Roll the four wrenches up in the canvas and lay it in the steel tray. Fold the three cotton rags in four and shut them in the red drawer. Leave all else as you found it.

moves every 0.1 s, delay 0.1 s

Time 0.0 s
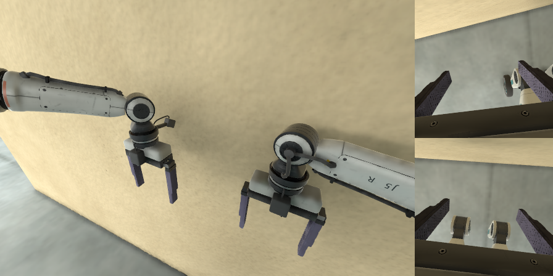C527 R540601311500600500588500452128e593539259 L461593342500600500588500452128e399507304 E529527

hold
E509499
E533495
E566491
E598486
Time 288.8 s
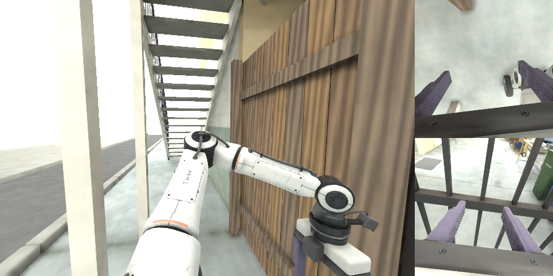C505 R648537204593534517518500402070e567532122 L564602330500600500518500402128e495516354 E580505

E439507
E407511
E379515
E359518
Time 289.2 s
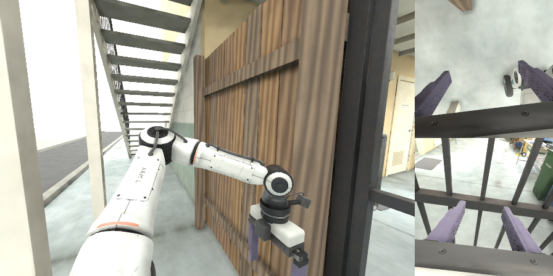C507 R647536255582534547550500413070e598531151 L526601345500600500550500413128e453515344 E560507

E347519
E346519
E354518
E372516
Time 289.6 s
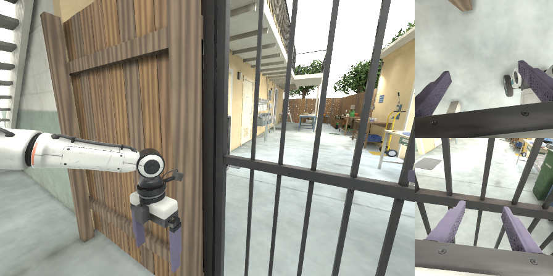C511 R607534331542534584589500455070e624530217 L456600340500600500589500455128e396513299 E527512

E398513
E430509
hold
hold
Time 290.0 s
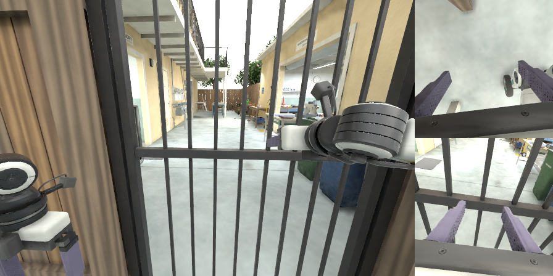C514 R552533367502534594600500498070e616528271 L412598310500600500600500498128e375512247 E501515

hold
hold
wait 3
B497500500
B490500498
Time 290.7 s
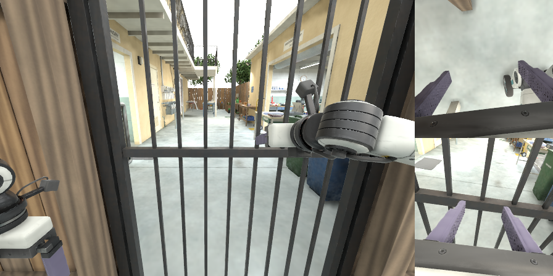C515 R549533368500534594600500500070e615528273 L410598308500600500600500500128e375512244 E500515

B479500495
B467500493
B456500492
B448501490
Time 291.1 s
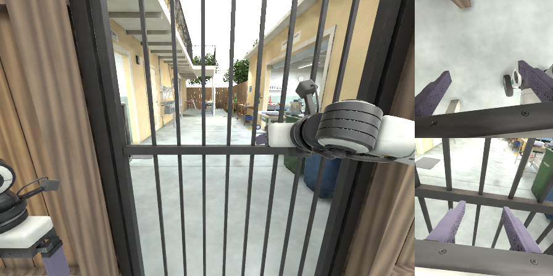C515 R549533368500534594600500500070e615528270 L410598308500600500600500500128e375512242 E500515

B442501488
B437501487
B435501487
B436501487
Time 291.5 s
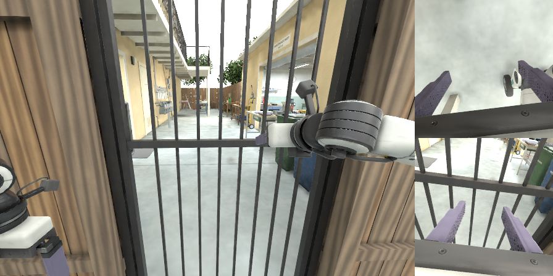C515 R549533368500534594600500500070e615528269 L410598308500600500600500500128e375512242 E500515

R499500500 B439500487
B443500488
B450500490
B459501492
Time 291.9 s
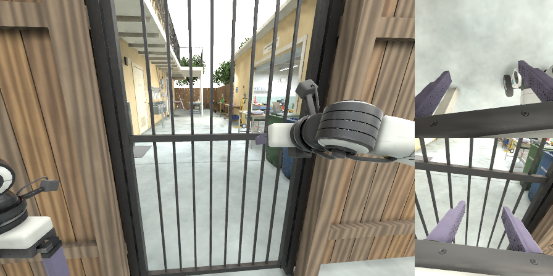C514 R549533368500534594600500500070e615528271 L410598308500600500600500500128e375512243 E500515

B469501494
B480500496
B492500498
hold
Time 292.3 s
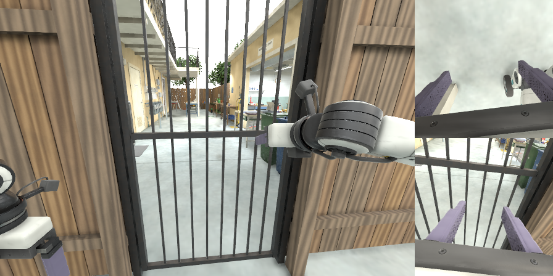C514 R549533368500534594600500500070e615528274 L410598308500600500600500500128e375512245 E500515

hold
hold
hold
hold
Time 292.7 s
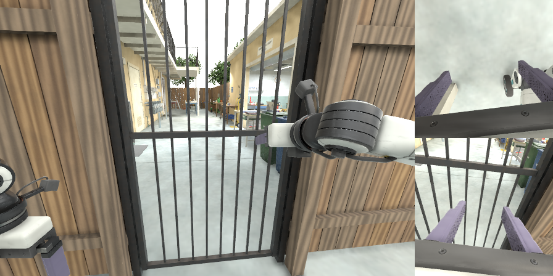C514 R549533368500534594600500500070e615528274 L410598308500600500600500500128e375512245 E500515

R499505499497500500500
R498510497494500500503
R498516496491500500500
R497520495488500500505
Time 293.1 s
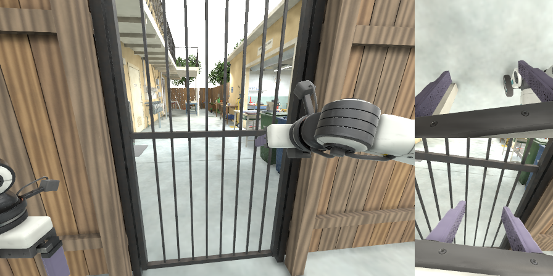C515 R549536367500540592600500500070e614528274 L410598308500600500600500500128e375512245 E500515

R497523494486500500500
R496525494485500500500
R496526493485500500500
R496525492485500500503
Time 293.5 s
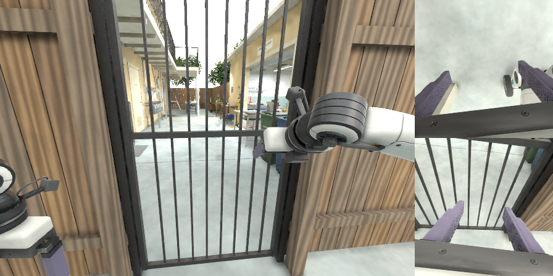C515 R547546364500558581600500500075e611527277 L410598308500600500600500500128e375512245 E500515

R497525492484500500500
R496525492484500500500
R496524492485500500500
R496524492485500500504
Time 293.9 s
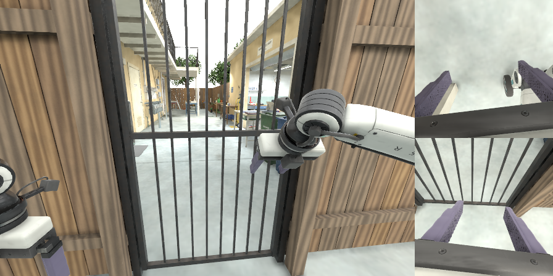C515 R546557361500575566600500500078e607527280 L410598308500600500600500500128e375512245 E500515

R497525492485500500500
R496524492485500500500
R497523492485500500500
R496523491485500500504
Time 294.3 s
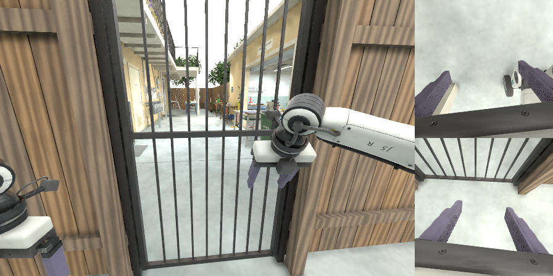C515 R544567357500588547600500500082e602529284 L410598308500600500600500500128e375512245 E500515

R496524491485501500500
R496523492485501500500
R496523491485500500500
R497522491485500500504
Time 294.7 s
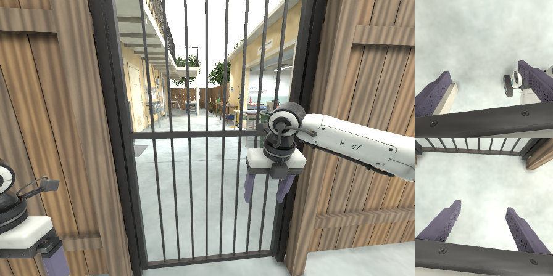C515 R542578354500597525600500499086e596532289 L410598308500600500600500500128e375512245 E500515

R497521492486500500500
R497519493487500500500
R497515494490500500500
R498510495493500500500
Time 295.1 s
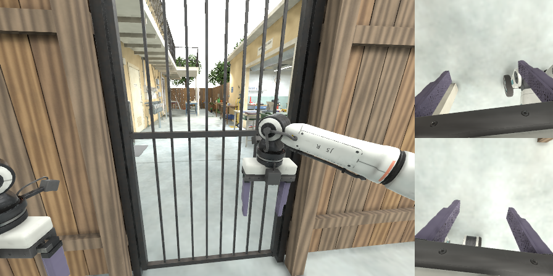C515 R541587350500600505600500499090e589535292 L410598308500600500600500500128e375512245 E500515

R499505497496500500500
hold
hold
hold
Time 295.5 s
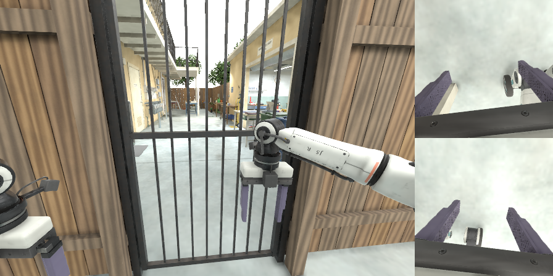C515 R541589349500600500600500499090e588535293 L410598308500600500600500500128e375512245 E500515

hold
hold
R501500501
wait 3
L506498505500500500497
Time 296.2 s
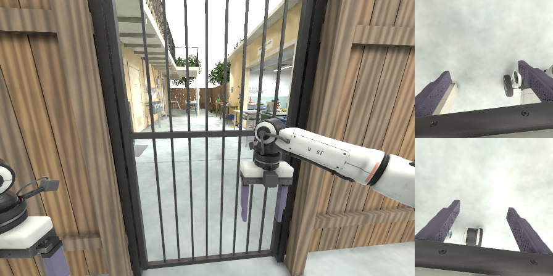C515 R541589349500600500600500499090e588535293 L410598308500600500600500500128e375512245 E500515

L513495511500500500491
L519492516
L524490520500500500484
L528489523
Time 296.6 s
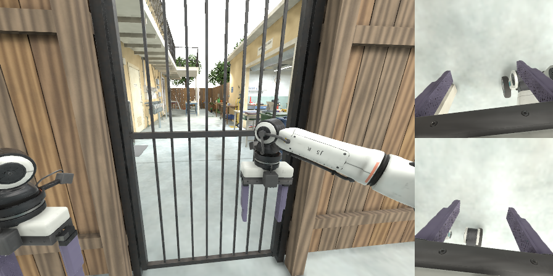C515 R541589349500600500600500499090e588535293 L417596313500600500600500500113e379508250 E500515

L530489525500500500494
L530489526e521498527
L531488526501500499493e516506527
L530488525e515509527
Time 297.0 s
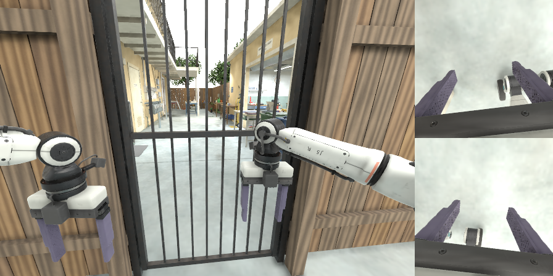C515 R541588349500600500600500499090e588535293 L432590326500600500600500500099e391505265 E500515

L530488525501500500494e520506526
L529490524e523504524
L527490522500500499497e519509522
L521492517e510517520
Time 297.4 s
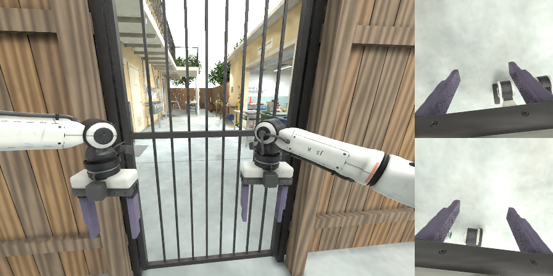C515 R541589349500600500600500499090e588535293 L444585336500600500600500500090e400508276 E500515

L514495513e503522517
L507497507e500516510
L502499502501500500500
hold
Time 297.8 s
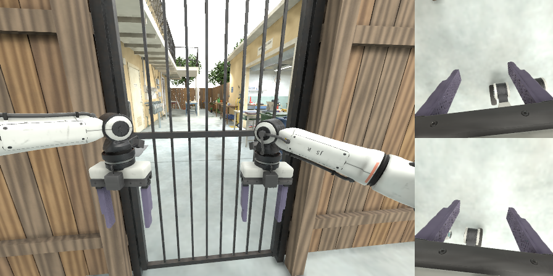C515 R541589349500600500600500499090e588535293 L448584339500600500600500500090e401514281 E500515

hold
B501500500
B507500499
B517500498
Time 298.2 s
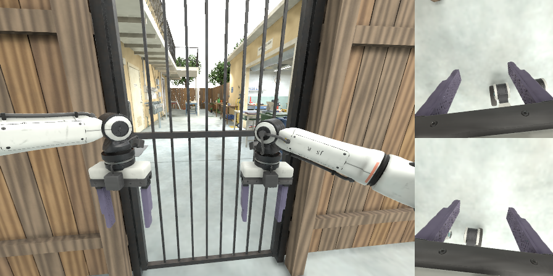C514 R541588350500600500600500499090e588536294 L448583340500600500600500500090e401514281 E500515

B529500497
B539500496
B549500495
B556500495
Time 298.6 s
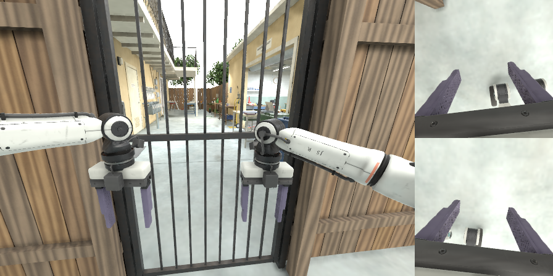C514 R541588350500600500600500499090e588536293 L448583340500600501600500500090e401514281 E500515

B561500494
B564499493
B565499493
B563500494
